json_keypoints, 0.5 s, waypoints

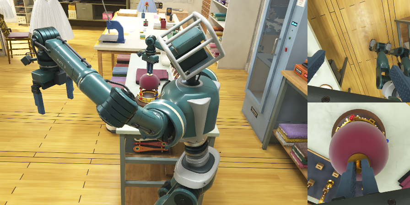R 475 -455 237, 1 -1 -100, 96 -27 1, 11. L 328 433 457, 0 0 -100, 0 -100 0, 110. Base. Camera -283 924 870, 40 -78 -48, -87 -48 5
{"right": {"points": [474.1, -454.2, 356.9, 459.8, -450.8, 236.8, 489.7, -459.1, 237.0]}, "left": {"points": [327.8, 433.6, 577.4, 328.0, 368.5, 457.5, 327.9, 498.5, 457.4]}, "base": [0.0, 0.0, 0.000]}

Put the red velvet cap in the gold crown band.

{"right": {"points": [473.7, -455.2, 307.5, 465.3, -452.3, 187.4, 484.6, -457.5, 187.6]}, "left": {"points": [327.7, 433.3, 577.6, 327.9, 368.3, 457.6, 327.7, 498.3, 457.6]}, "base": [-0.2, -0.2, 0.000]}
